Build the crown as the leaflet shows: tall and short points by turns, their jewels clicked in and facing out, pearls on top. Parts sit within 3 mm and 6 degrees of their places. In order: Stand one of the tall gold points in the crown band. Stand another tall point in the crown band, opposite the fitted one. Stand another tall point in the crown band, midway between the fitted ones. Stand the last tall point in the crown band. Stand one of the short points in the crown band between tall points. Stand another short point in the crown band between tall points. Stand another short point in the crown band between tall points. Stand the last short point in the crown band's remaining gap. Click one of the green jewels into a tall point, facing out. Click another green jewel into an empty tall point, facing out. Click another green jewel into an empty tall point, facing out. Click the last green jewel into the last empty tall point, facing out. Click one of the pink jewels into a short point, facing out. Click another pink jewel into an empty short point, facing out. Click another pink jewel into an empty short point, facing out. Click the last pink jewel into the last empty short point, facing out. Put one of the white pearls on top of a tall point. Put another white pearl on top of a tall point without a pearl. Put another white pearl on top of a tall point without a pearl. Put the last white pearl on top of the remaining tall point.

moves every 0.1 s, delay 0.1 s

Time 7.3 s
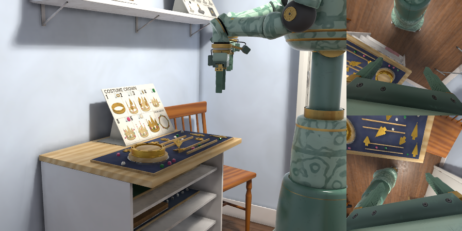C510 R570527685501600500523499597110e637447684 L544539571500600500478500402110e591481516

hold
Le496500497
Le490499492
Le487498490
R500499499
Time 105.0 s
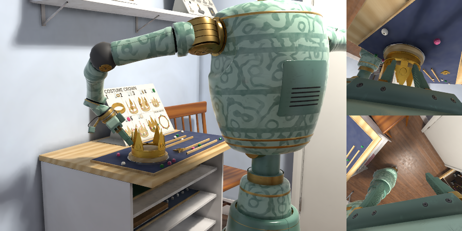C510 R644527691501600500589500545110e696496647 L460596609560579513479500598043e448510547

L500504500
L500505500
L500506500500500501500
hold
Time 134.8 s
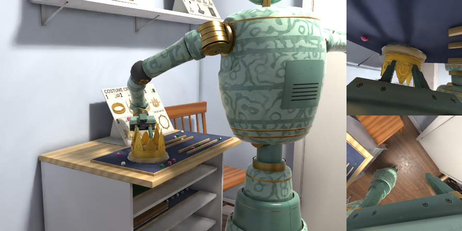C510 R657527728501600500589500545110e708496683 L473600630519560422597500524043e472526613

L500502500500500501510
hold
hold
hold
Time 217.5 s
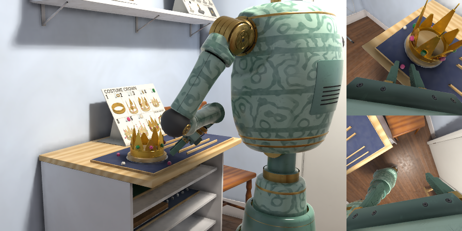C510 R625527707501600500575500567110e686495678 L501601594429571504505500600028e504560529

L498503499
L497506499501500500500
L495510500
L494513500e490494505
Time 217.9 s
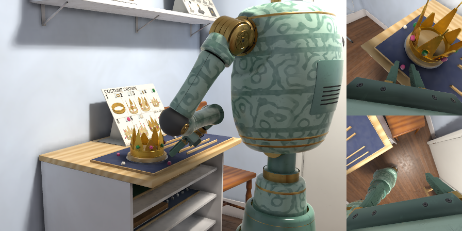C510 R624527707501600500575500567110e686495678 L499604594429571504505499600028e502558529

L494512500
L495511500
L497509500
L498505500
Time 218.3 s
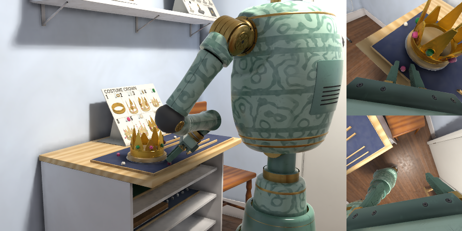C510 R624527707501600500575499567110e686496678 L497609594429571504505499600028e500557531

hold
hold
L501500499500500500472
hold
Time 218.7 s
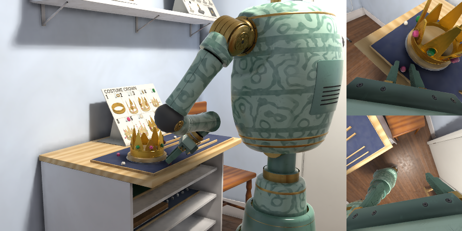C510 R624527707501600500575500567110e686496678 L497610594429571504505499600020e499557531

L500500500
hold
hold
hold
L500492500
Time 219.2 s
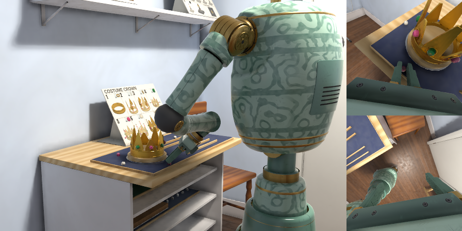C510 R624527707501600500575500567110e686496678 L497610594429571504505499600014e499557531

L499482498
L496473492497501496500
L490465485493502492500
L485464477490503487500e485483478
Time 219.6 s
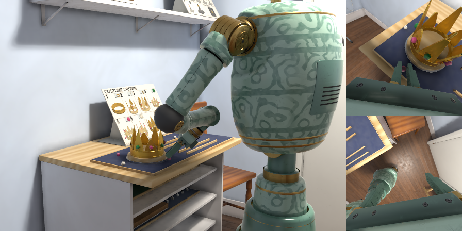C510 R625527707501600500575500567110e686496678 L496602593431573504506501600014e499556528

L482466471488504484500e479475476
L480468470486505482500e475468477
L480470470486506480500e469457480
L480471469486506479500e468449479
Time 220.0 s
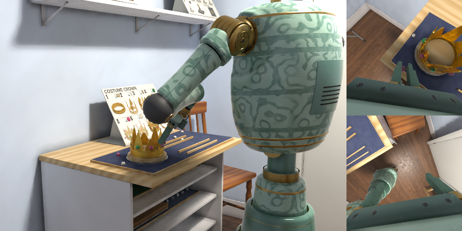C510 R624527707501600500575500567110e686495677 L489587581449586494515515598014e490545517

L481471468487506479500
L481473470489506480500
L483476472491505482500
L487482479494504486500
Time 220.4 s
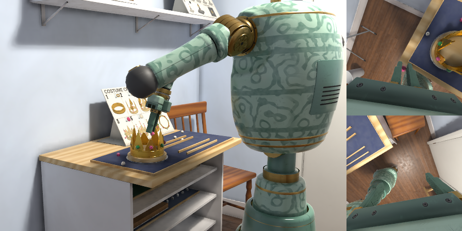C510 R624527707501600500575500567110e686495678 L480574567479596480533527591014e479521505

L492488487496503491500
L496494493
hold
hold
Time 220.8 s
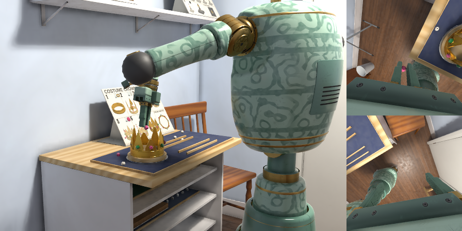C510 R624527707501600500575500567110e686495678 L477570562489596475539527588014e479517503

hold
L500500500 B501499497
B505495487
B509490473
B514485459
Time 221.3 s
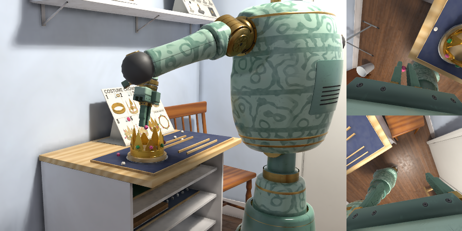C510 R628527708501600500576499564110e691495677 L476570567488596476541527587014e477517511

B518480447
B521476438
B522474432
B523473429
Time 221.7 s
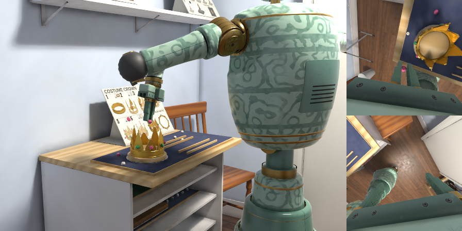C510 R650527713501600500585499553110e705495674 L479570595484596478553527580014e472517537

B524472429
B523473432
B521476438
B518480447
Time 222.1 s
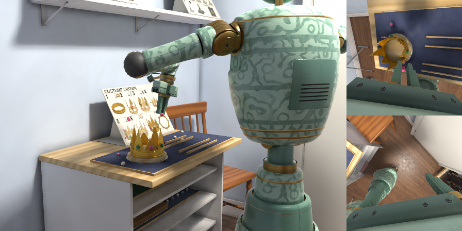C510 R683527715501600500594500534110e728495664 L491570636480596481569527567014e471517580

B514484458
B510489471
B505495486
hold
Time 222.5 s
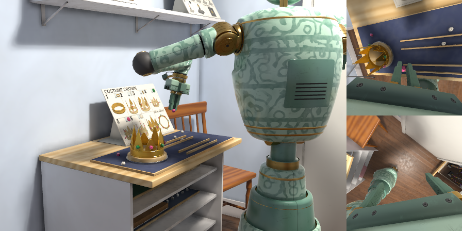C510 R704527712500600499598500520110e742495655 L503570660477596484577528557014e475517608

hold
hold
hold
hold
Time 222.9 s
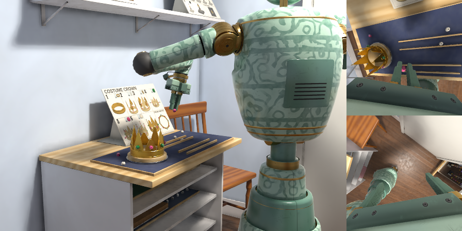C510 R703527712501600499598500520110e742495655 L503570660478596484578527557014e475517608

hold
L495502497498501498500
L489505495494502495500
L480508490489504492500
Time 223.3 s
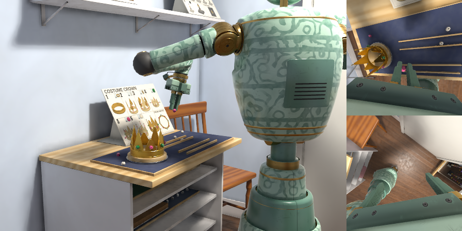C510 R703527712501600499598500520110e742495655 L501570659480596482579527555014e475516606

L473512486486505489500
L469515484484506486500
L467516484482507484500
L467517483482508483500
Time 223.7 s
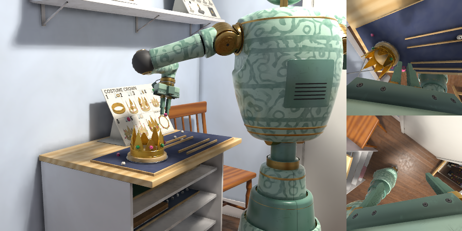C510 R703527712501600500598500520110e742495655 L489576653495592461588522543014e475516605

L468518483483507483500
L470519484485506484500e504510516
L472519485487505486500e505509519
L478516485490504489500e504506515
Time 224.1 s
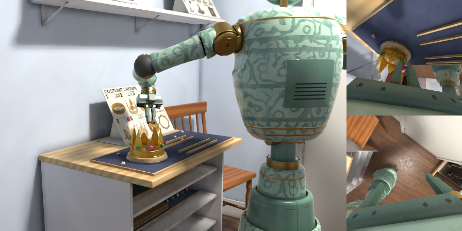C510 R703527712501600500598500520110e742496655 L477584647512580441595509531014e476520609

L485512484493503492500e503503509
L493508486e500501501
L499504490499501500500
L501502494500501500500
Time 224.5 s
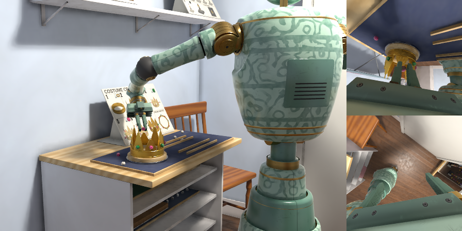C510 R703527712501600500598499520110e742495655 L470589640519571432596500527014e477522613

hold
hold
hold
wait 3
L501500501
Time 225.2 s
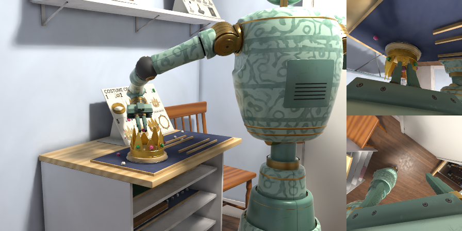C510 R703527712501600499598500520110e742495655 L470590639519571432596500526014e477521612

hold
hold
hold
L499503499501500500500
L498508499503499501500
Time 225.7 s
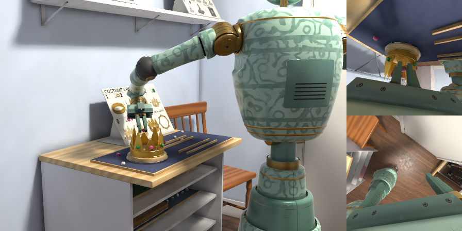C510 R703527712501600499598500520110e742495655 L470590639519571432596500526014e477522613

L498514498504498502500
L498517496505498502500
L499515493504499501500
L501511490
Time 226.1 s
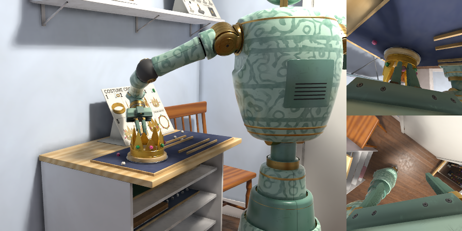C510 R703527712501600499598500520110e742495655 L469596638519575436596500528014e478524610

L503505490501500501500
L503501492
L502500492
L502500492
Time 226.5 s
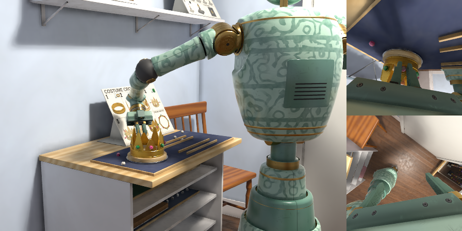C510 R703527712501600499598500520110e742495655 L470599634518576438596501529014e477523606

L503500490
L503501488
L503502489
hold
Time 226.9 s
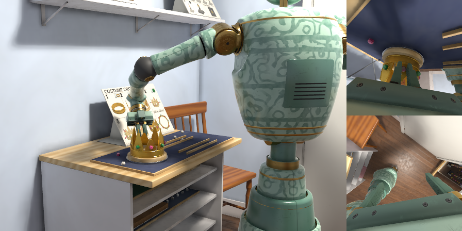C510 R703527712501600499598500520110e742495655 L471598631518577439596501529014e476521603

hold
hold
L501502497
L500501501
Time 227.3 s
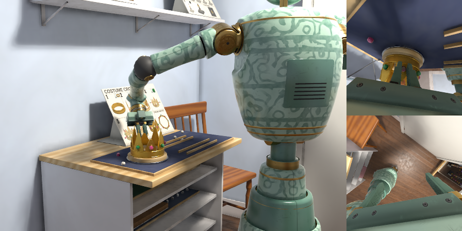C510 R703527712501600499598500520110e742495655 L471598631518577438596500529014e476521603

L499501504
L498501507
hold
hold
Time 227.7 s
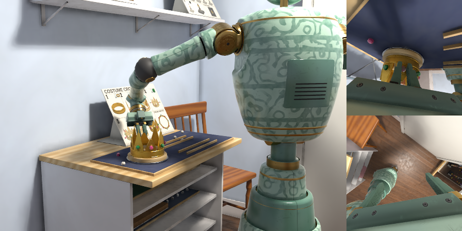C510 R703527712501600500598499520110e742495656 L470599633519576437596500529014e477523605

hold
hold
L500500499
L501500497501500500511
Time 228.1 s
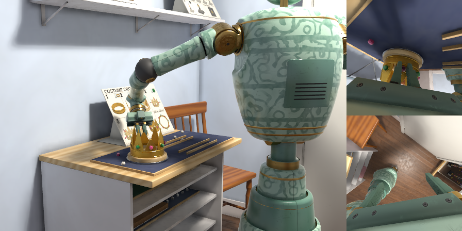C510 R703527712501600500598500520110e742495655 L470599633518576437596501529014e477523605

L501500497
hold
L500500499
L500499500
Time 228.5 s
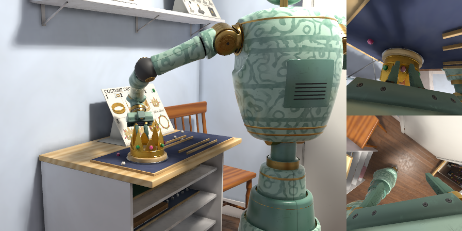C510 R703527712501600499598500520110e742495655 L471599632518576438596500529025e477522604

L498493506
L496488511499498502500
L492486512496490510500
L488487509493481519503
